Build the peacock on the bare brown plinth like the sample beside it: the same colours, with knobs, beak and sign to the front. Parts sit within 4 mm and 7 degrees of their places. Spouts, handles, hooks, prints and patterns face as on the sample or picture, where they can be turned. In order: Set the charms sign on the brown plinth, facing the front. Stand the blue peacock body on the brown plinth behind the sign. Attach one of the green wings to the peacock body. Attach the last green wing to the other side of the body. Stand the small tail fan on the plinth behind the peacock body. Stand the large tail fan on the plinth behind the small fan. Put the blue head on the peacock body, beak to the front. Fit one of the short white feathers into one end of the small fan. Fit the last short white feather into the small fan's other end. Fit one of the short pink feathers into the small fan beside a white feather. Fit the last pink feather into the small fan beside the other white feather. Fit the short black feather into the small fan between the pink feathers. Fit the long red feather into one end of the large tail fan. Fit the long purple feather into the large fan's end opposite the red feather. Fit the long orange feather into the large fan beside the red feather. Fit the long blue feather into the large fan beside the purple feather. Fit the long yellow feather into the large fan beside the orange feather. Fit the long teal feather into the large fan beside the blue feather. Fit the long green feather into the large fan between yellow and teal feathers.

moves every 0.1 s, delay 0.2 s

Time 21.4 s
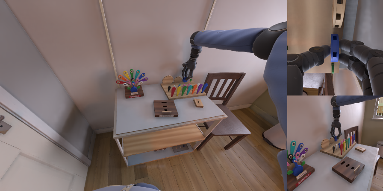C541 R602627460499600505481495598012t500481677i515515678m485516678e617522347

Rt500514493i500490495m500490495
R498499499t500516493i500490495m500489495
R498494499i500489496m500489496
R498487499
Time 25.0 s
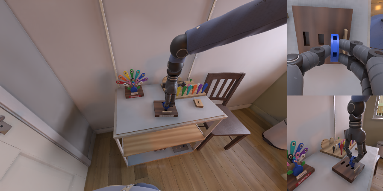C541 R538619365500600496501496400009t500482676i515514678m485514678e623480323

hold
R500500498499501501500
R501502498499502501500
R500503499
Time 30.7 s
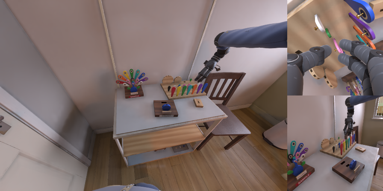C542 R616618435451585483469464412012t500482677i515517678m485517678e629517338

R495509498500501500500
R496504497
hold
R498499499
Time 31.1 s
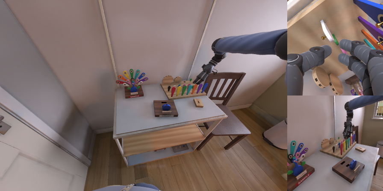C541 R615625435450585483468463413012t500482677i515517678m485517678e630521339

hold
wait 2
R497503498500500501500
R495508497
R493512496500501501500
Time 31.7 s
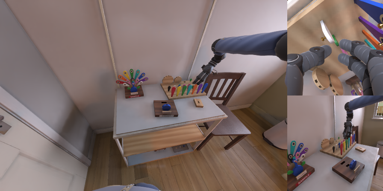C541 R615625435450585483468463413012t500482677i515517678m485517678e631522339

R492511496
R493508496
R495503498t500504500i500496500m500496500
R496501498t500505500i500495500m500495500
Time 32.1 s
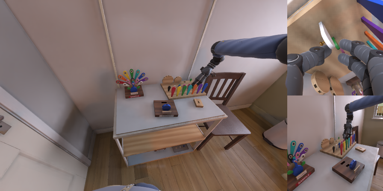C541 R612630434449584483468463413012t500482677i515517678m485517678e634525337

Rt500505500i500495500m500495500
Rt500505500i500495500m500495500
Rt500505500i500495500m500495500
Rt500501500i500499500m500499500
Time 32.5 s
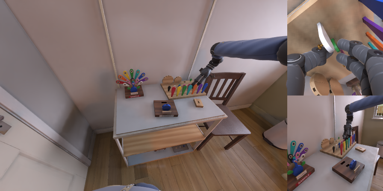C541 R612631434449584483468463413003t500487677i515512678m485512678e635526337

Rt500505497i500495497m500496498
Rt500511494i500491495m500493496
R499493499t500514493i500488494m500490495
R499487499
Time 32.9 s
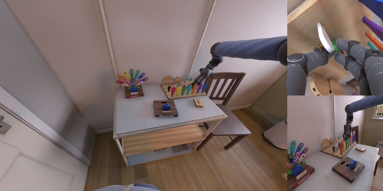C541 R612631434448584483468463413000t500489676i515510678m485509678e635526337

R498480498t500511495i500488495
R497475497500500499500
R495467496500500497500
R490459493500500494500
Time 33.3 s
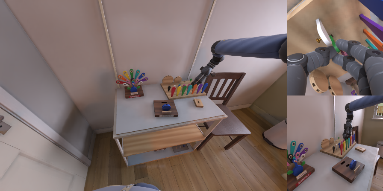C541 R612626434449584483468463413000t500492675i515510677m485504675e634521336

R481456487499500492500
R472457481499501490500
R464464477499501489500
R460472473499501488500
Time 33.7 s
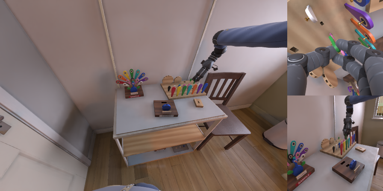C541 R607610431456588483464466413000t500492675i515510678m485504675e635507330

R456481471499501487500e498477489
R453486470500502486500e494478493
R452491470500502486500e486475496
R452496469500502486500e477472500
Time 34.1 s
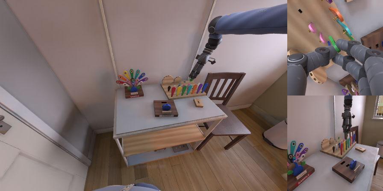C541 R593601421470594484458472414000t500493675i515510678m485504675e637499325

R452500469500502485500e473476505
R452502470500502485500e471483510
R452504470501502485500e465484513
R453507470501502485500e453475512
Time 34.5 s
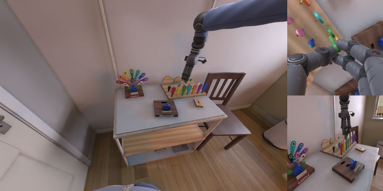C541 R574599409491598485450483415000t500493675i515510678m485504675e629488323

R453509469501502485500t500510496i500487495e447476514
R453509470501502485500e447485518
R454512470501502486500e448495521
R454514470502502486500e445498521
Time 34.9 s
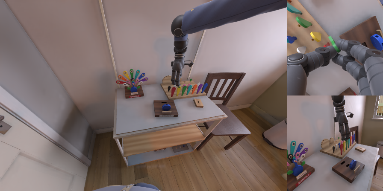C541 R553603395515598488445498417000t500493675i515510678m485504675e606477329

R455515469502502487500i500486494m500494498e443501520
R455515470502502488500e440501518
R458515471501502489500e432493511
R461515472501501490500e433492506
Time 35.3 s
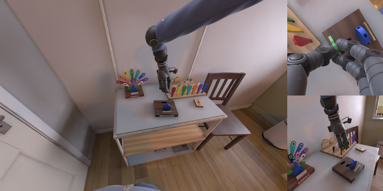C541 R538608384532594490443510418000t500492675i515510678m485504675e589475335

R468514475501501492500e439492500
R474514477501501494500e451496500
R483513481501501496500e468502502
R491513485500500498500
